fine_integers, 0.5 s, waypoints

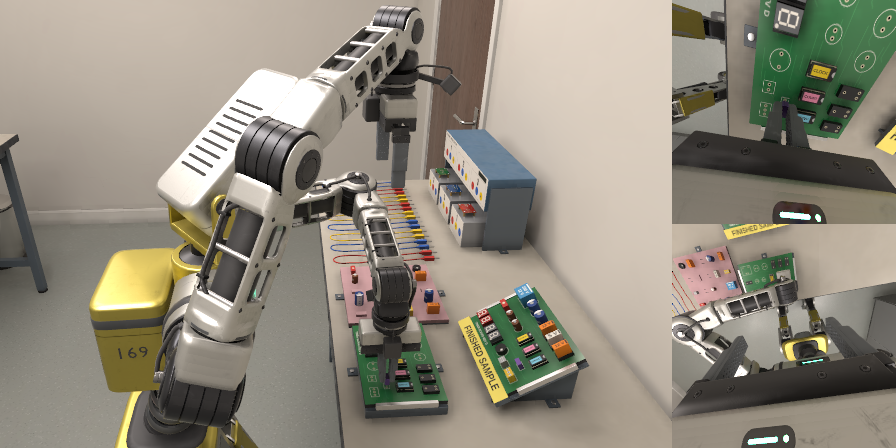R 337 52 476, 0 0 -100, 0 -100 0, 110. L 354 42 44, 1 0 -100, 100 -5 1, 8. Base. Camera 149 -753 793, 11 88 -46, 99 -12 1
33744,5210,47624,-31407,-5,-6,11000,35373,4231,4428,22688,21650,49,753,0,0,0

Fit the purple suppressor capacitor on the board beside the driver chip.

33715,5203,47572,-31403,-3,-11,11000,35373,4231,4228,22639,21711,-13,0,-32,6,1
